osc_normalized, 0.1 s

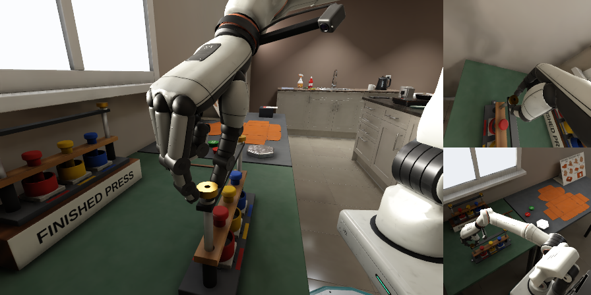R 542 191 196, 1 0 -100, 67 75 0, 13, tips 19 43 177, 22 92 177, 9 63 98, -14 59 88, -31 57 79. Base. Camera 509 453 337, 4 -94 -33, -100 -4 0

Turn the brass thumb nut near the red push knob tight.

[0.000, 0.000, 0.000, 0.000, 0.000, 0.000, 0.76, -0.031, 0.007, 0.000, 0.033, -0.007, 0.000, 0.000, 0.000, 0.000, 0.000, 0.000, 0.000, 0.000, 0.000, 0.000, 0.000, 0.000, 0.000]
